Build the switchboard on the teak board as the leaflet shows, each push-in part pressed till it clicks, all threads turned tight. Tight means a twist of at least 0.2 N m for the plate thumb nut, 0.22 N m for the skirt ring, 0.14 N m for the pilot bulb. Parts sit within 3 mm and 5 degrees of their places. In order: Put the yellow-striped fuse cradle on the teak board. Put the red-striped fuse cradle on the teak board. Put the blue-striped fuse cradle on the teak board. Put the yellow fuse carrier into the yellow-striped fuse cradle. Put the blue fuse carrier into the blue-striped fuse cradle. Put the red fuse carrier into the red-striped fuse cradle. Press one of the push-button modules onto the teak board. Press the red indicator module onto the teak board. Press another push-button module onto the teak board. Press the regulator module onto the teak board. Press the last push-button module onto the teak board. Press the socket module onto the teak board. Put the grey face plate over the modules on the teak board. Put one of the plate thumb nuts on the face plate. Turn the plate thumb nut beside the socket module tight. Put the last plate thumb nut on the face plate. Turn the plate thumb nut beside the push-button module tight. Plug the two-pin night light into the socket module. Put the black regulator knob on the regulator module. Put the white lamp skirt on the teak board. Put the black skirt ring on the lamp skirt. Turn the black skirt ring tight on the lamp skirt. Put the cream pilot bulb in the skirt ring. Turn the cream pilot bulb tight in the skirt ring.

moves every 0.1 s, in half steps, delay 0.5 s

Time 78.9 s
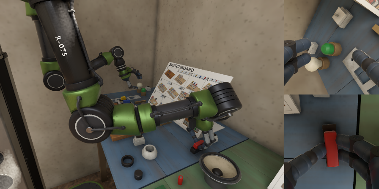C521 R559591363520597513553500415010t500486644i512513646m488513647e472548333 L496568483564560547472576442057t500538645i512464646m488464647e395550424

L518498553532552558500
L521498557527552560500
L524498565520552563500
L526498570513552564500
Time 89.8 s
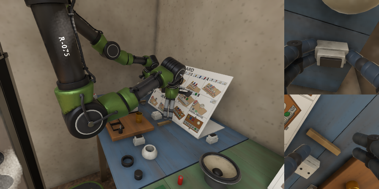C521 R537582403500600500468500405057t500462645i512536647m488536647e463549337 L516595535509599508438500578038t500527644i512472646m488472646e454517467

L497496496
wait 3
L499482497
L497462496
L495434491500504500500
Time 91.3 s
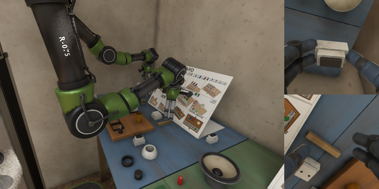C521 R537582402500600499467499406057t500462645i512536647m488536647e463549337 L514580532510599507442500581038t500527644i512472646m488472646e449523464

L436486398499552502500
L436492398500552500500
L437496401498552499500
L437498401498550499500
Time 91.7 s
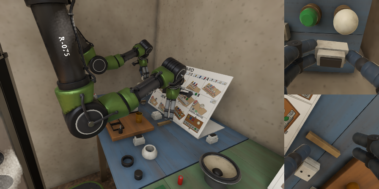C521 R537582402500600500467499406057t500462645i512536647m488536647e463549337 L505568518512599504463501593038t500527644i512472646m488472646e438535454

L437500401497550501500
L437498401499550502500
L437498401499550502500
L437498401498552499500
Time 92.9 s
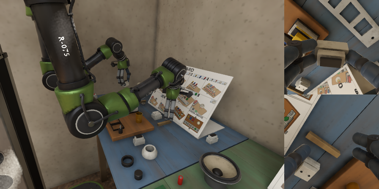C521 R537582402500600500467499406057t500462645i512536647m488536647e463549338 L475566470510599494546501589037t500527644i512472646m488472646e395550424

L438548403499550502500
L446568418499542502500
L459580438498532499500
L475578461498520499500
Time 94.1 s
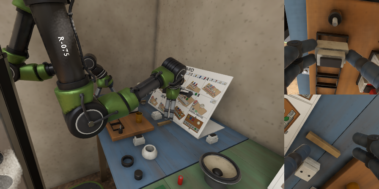C521 R537582402500600500467499406057t500462645i512536647m488536647e464549338 L454585436504599488589502546037t500527644i512472646m488472646e353539415

hold
L500500500
hold
hold
L498500499
Lt500473490i500525491
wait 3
L496500498502502501500
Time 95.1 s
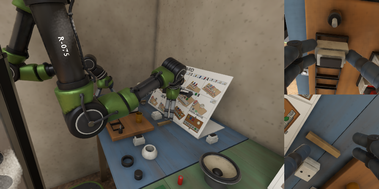C521 R537582402500600500467499406057t500462645i512536647m488536647e464549338 L454586436504599488589502546037t500527644i512472646m488472646e353539415

L496502498
L496506498
L498510499
L498512499
L498512499
L498512499
L498514499
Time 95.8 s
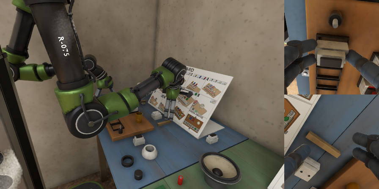C521 R537582402500600500467499406057t500462645i512536647m488536647e464549338 L454586436503599489589502546037t500527644i512473646m488472646e352539415

L498516499
L498518499502500501500
L498522499
L498522499
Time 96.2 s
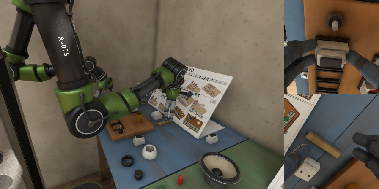C521 R537582402500600500467499406057t500462645i512536647m488536647e464549338 L454588436503599489589502546037t500527644i512473646m488473646e352538415

hold
Lt500471488i500523493m500524492
hold
hold
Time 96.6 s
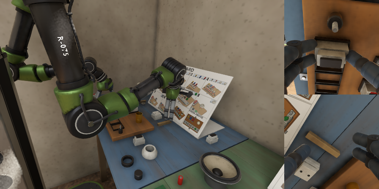C521 R537582402500600500467500406057t500462645i512536647m488536647e464549338 L454589436504599489589502546037t500527644i512473646m488472646e352538415

L496508498
L496502498t500478492i500518495m500518495
L496500498t500492498i500506499m500507499
Lt500501500i500499500m500499500
Lt500502500i500498500m500498500
Lt500503500i500497500m500497500
Lt500503500i500496500m500496500
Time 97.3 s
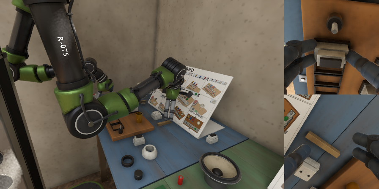C521 R537582402500600500467500406057t500462645i512536647m488536647e464549338 L454590436503599490589502546037t500527644i512472646m488472646e352539415

L498500499i500497500m500497500
hold
L500498500t500502500m500499500
L500486500t500503501i500499500m500499500
L498472499
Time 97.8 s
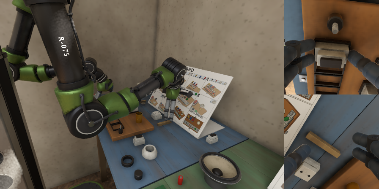C521 R537582402500600500467499406057t500462645i512536647m488536647e464549338 L454590436503599490589502546043t500530644i512470646m488470646e352538415

L498460499t500502501m500499500
L498454499500498500500i500499501
L498452508500492500500
L495454520500482500500t500496500i500504500m500504500
L494462535502470501500t500493500i500506500m500506500
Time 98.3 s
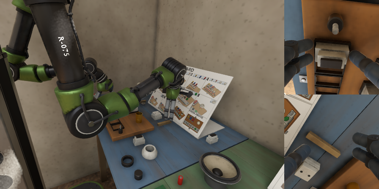C521 R537582402500600500467499406057t500462645i512536647m488536647e464549338 L454590436503599490589502546049t500533644i512467646m488467646e352538415

L491474547502460501500t500492499i500506499
L490486553504454502500t500498500i500502500m500502500
L491492556504452502500t500496500i500504500m500504500
L490498557504452502500t500497501i500504501m500504501
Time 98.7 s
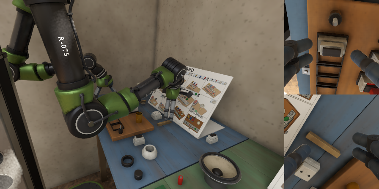C521 R537582402500600500467499406057t500462645i512536647m488536647e464549338 L454583436503599490588502547052t500535645i512466646m488466646e353539415

L490500557504452502500
L488502556504452502500t500490497i500507498m500507498
L487502554503450504500t500499500i500501500m500501500
L484504552503450504500
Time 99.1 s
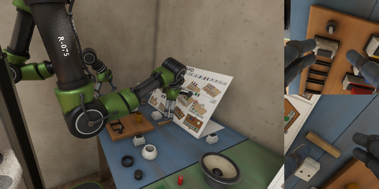C521 R537582402500600500467499406057t500462645i512536647m488536647e464549338 L453578443505599491578502563040t500528645i512471646m488471646e355540413

L482504551503450504500i500498501m500498501
L478504549503452504500
L475504546503452504500
L472504544503452504500
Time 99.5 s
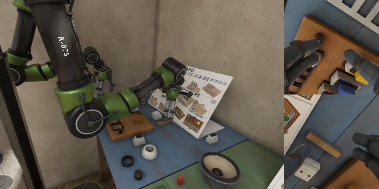C521 R537582402500600500467499406057t500462645i512536647m488536647e464549338 L451578452506600494559502581031t500524645i512476647m488476647e359541410

L471502541503450504500
L466502539503450504500
L462504537501450503500
L458504535501452503500
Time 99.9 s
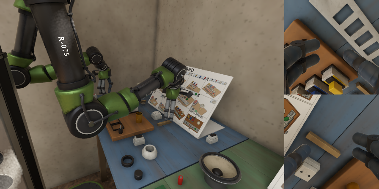C521 R537582402500600500467499406057t500462645i512536647m488536647e464549338 L449579461506600496534502594031t500525645i512476647m488476647e364543409

L457504534501452503500
L454504531500452504500
L451504527500450504500
L448504526500450504500
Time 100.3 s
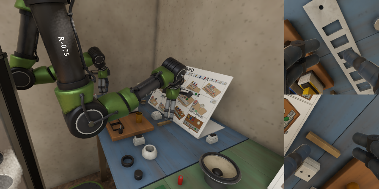C521 R537582402500600500467499406057t500462645i512536647m488536647e464549338 L445580468505600498507501600032t500525645i512476647m488476647e368544408

L448504526500452504500
L448504526500452504500
L448506526500452504500
L451506523501456503500
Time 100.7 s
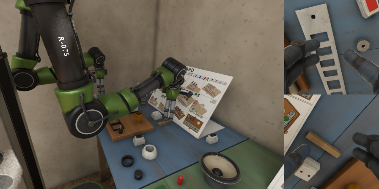C521 R537582402500600500467500406057t500462645i512536647m488536647e464549338 L438580474504600500480501598032t500525645i512476647m488476647e372545407

L455508520499460502500
L463510516499468502500
L472510513499476502500
L483506507499486502500
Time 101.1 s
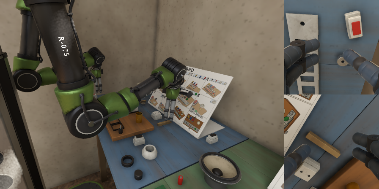C521 R537582402500600500467499406057t500462645i512536647m488536647e464549338 L430581478502600500455501589032t500525645i512476647m488476647e375545405

hold
hold
L498500499
hold
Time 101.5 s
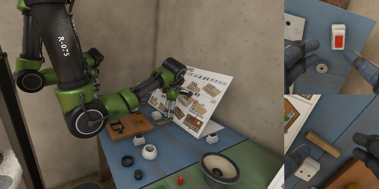C521 R537582402500600500467499406057t500462645i512536647m488536647e464549338 L422583482501600500435501576032t500525645i512476647m488476647e379546404

hold
R498500499 L498500499
Re498492499 L498502499e498492499
R498502499e495482497 Le497480496
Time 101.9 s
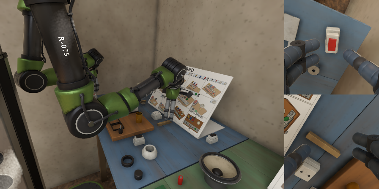C521 R537582402500600500467499406057t500462645i512536647m488536647e464549338 L421584483500600500430500572032t500525645i512476647m488476647e380546405

Re494470495 Le495466496
Re492460494 Le494458495
Re492456494 Le494452495
R500498500e494456495 L499498497e495454496
Re494462495 Le495460496
R500496500
Re496484498 L498498499e498482499
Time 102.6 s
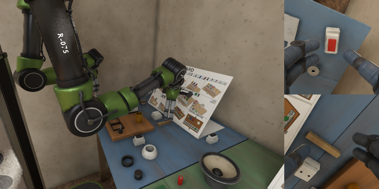C521 R537583402500600499467499406057t500462645i512536647m488536647e463547337 L420584483500600499431500572032t500525645i512476647m488476647e380544404

R498498499
hold
hold
hold
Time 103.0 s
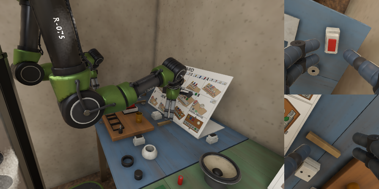C521 R537582402500600500467499406057t500462645i512536647m488536647e462540337 L421584483500600499431500572032t500525645i512476647m488476647e379537403

L498504499
L499506497
hold
hold
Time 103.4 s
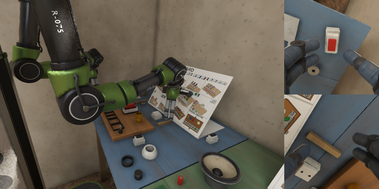C521 R537582402500600500467499406057t500462645i512536647m488536647e462538336 L420584483500600500431500572032t500525645i512476647m488476647e379535403

hold
hold
L498514499498498504500
L499530502497498507500
L499540502
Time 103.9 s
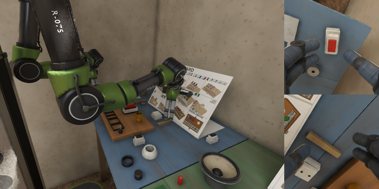C521 R537582402500600500467499406057t500462645i512536647m488536647e462538336 L421585483500600500431500572032t500525645i512476647m488476647e379534403

L499538502496500505500
L498526499
hold
hold
Lt500496500i500504500m500504500
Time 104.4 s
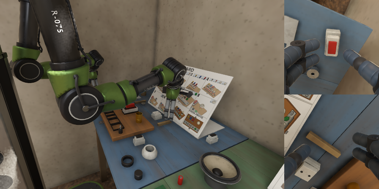C521 R537582402500600500467500406057t500462645i512536647m488536647e462538336 L420586483499600499430500572032t500525645i512476647m488476647e379535404

Lt500488500i500512500m500512500
Lt500488500i500512500m500512500
Lt500496499i500503499m500503499
Lt500488494i500510496m500510496
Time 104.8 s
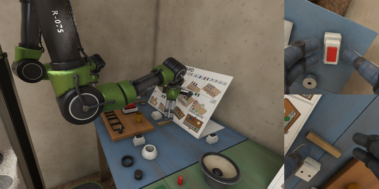C521 R537582402500600499467499406057t500462645i512536647m488536647e462538336 L420592483497600497430500572032t500525645i512476647m488476647e380535405

Lt500478488i500517492m500518492
Lt500473485i500522490m500522490
Li500522490m500523490
Li500523490
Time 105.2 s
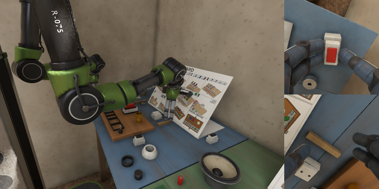C521 R537582402500600500467499406057t500462645i512536647m488536647e462538336 L420592483497600497430500572016t500517646i512483647m488484647e380535405

Lt500476487m500523489
hold
hold
L498486499
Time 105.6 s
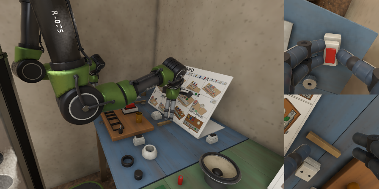C521 R537582402500600500467499406057t500462645i512536647m488536647e462538336 L420592483497600497430500572013t500514644i512484646m488484646e380535405

L502472496
L506454487501504498500
L516444472499510497500
L532442449497518496500
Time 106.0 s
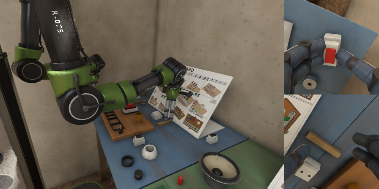C521 R537582402500600500467499406057t500462645i512536647m488536647e462538336 L420592483497600497430500572012t500514643i512484646m488484646e380535405

L547446427495524497500
L559458411493530497500
L562474404491532496500
L557496410491532496500
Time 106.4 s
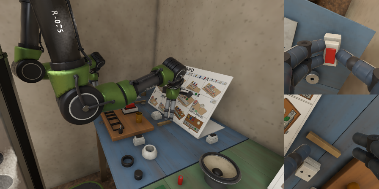C521 R537582402500600499467499406057t500462645i512536647m488536647e462538336 L421587482497600497431500572012t500514643i512484646m488484646e380535405

L548514423491526496500
L533528447495518497500
L518534467496512498500
L508526484
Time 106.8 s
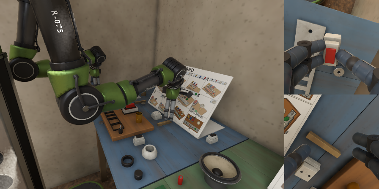C521 R537582402500600500467499406057t500462645i512536647m488536647e462538336 L428579471498600495441502581012t500514643i512484646m488484646e374534406

hold
L499504497499500497500t500476488i500524489m500524489
hold
hold
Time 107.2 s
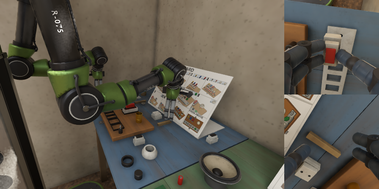C521 R537582402500600499467499406057t500462645i512536647m488536647e462538336 L436581459498600492453506588012t500514643i512484646m488484646e368533411

hold
L500500500
Re498494499 Le502494501
R499500497e496486498 Le500486500
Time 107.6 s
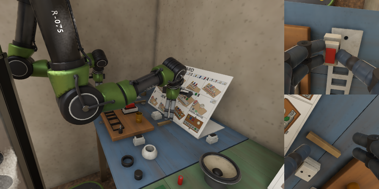C521 R537582402500600500467499406057t500462645i512536647m488536647e462538336 L437584458499600491455507589012t500514643i512484646m488484646e367533412

Re496476498 L499500497e500476500
Re495468496 Le498466499
R498500499e495460497 Le500460500
Re496454498 L498500499e500454500
Re496450498 Le502450501
Re498446499 Le502448501
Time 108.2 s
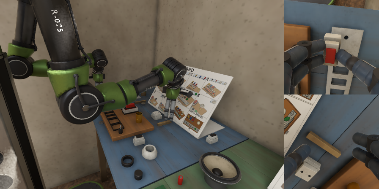C521 R537582402500600500467500406057t500462645i512536647m488536647e462538336 L437584458499600491454507589012t500514643i512484646m488484646e367532412

Re498446499 Le504446502
Re498444499 Le504446502
Re500446500 Le505448503
Re502448501 Lt500477489e505450503
